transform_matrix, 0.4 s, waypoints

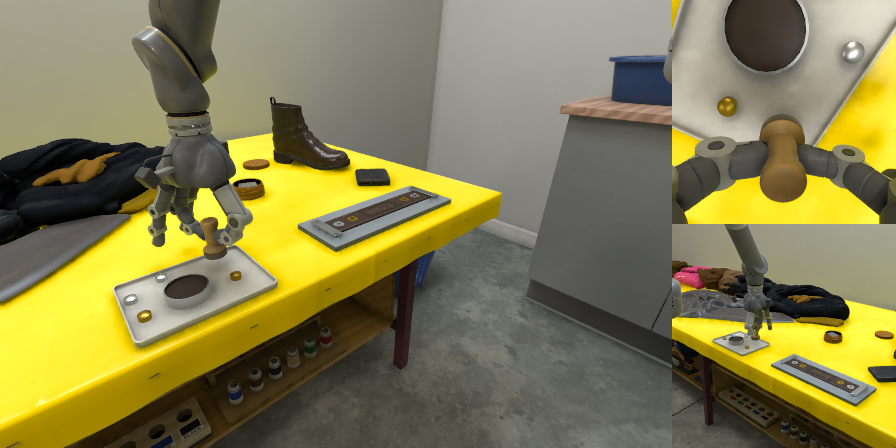R 681 2 57, 0 0 -100, 100 9 0, 15, tips 0 -21 157, 30 95 176, 0 17 159, -30 95 176. Base. Camera 233 342 338, 46 -77 -44, -86 -51 -2
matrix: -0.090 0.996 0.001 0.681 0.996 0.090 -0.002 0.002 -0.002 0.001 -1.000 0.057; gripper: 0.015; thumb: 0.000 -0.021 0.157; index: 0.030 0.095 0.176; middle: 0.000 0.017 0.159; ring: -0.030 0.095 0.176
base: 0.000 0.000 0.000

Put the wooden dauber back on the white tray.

matrix: -0.090 0.996 0.001 0.681 0.996 0.090 -0.001 0.001 -0.001 0.001 -1.000 0.037; gripper: 0.000; thumb: 0.000 -0.008 0.151; middle: 0.000 -0.008 0.144
